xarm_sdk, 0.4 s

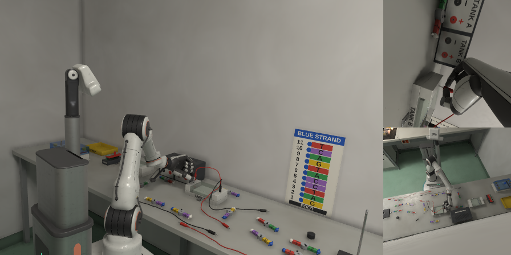R 667 193 84, 54 -72 -44, 80 60 1, 0, tips 25 52 155, 26 79 157, 9 64 89, -14 61 79, -31 59 72. Base. Camera -521 -884 720, 71 68 -21, 70 -71 7
arm.set_servo_cartesian([666.7, 192.7, 84.4, 179.3, 64.0, 126.5])
arm.set_gripper_position(0)
arm.move_thumb(25.3, 51.8, 154.6)
arm.move_index(26.5, 78.7, 156.7)
arm.move_middle(8.9, 64.3, 88.6)
arm.move_ring(-14.3, 61.3, 79.1)
arm.move_little(-31.1, 59.2, 71.9)
base.move(0.0, 0.0, 0.0)

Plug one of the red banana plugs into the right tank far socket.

arm.set_servo_cartesian([664.4, 193.1, 88.7, 179.2, 64.0, 126.4])
arm.move_thumb(26.1, 56.8, 152.6)
arm.move_index(27.5, 72.6, 152.8)
arm.move_middle(8.9, 64.4, 88.6)
arm.move_ring(-14.9, 61.2, 79.2)
arm.move_little(-30.1, 58.6, 72.8)
